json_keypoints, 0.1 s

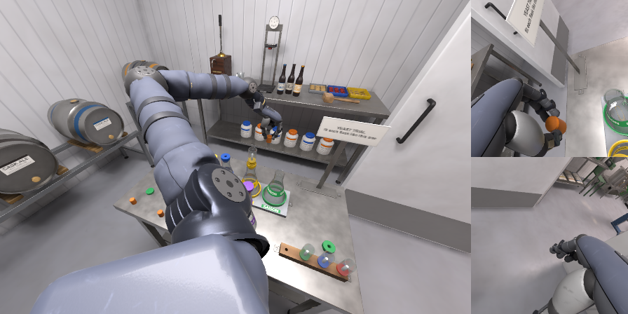R 516 -82 444, 0 0 -100, 100 0 0, 96, tips 15 -12 123, 21 106 124, 4 106 125, -13 107 122, -28 104 102. L 365 589 321, 0 0 -100, -99 15 0, 16, tips 15 -30 124, 24 -61 125, 6 -62 124, -10 -42 56, -22 -42 51. Head 75 41. Camera 73 82 694, 20 73 -66, 96 -27 0
{"right": {"points": [515.7, -81.8, 563.7, 457.6, -81.8, 443.8, 573.6, -81.8, 443.7], "thumb": [14.9, -12.0, 123.1], "index": [21.1, 105.6, 124.2], "middle": [3.9, 106.3, 125.3], "ring": [-12.5, 106.7, 121.6], "little": [-28.1, 104.4, 102.2]}, "left": {"points": [364.8, 588.6, 440.7, 346.8, 591.8, 320.7, 382.9, 586.2, 320.7], "thumb": [14.6, -30.3, 124.0], "index": [24.4, -61.1, 125.5], "middle": [6.2, -62.4, 124.4], "ring": [-9.9, -42.2, 56.1], "little": [-21.8, -41.7, 51.0]}, "head": [1.301, 0.715]}

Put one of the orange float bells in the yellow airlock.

{"right": {"points": [515.6, -81.9, 563.8, 457.5, -81.9, 443.8, 573.5, -81.9, 443.7]}, "left": {"points": [316.3, 574.1, 457.5, 305.4, 575.5, 337.5, 326.7, 571.5, 337.5], "thumb": [15.8, -40.8, 121.3], "index": [23.0, -54.2, 123.4], "middle": [6.1, -58.8, 122.9], "ring": [-10.4, -41.7, 56.7], "little": [-21.4, -41.7, 50.9]}, "head": [1.299, 0.715]}
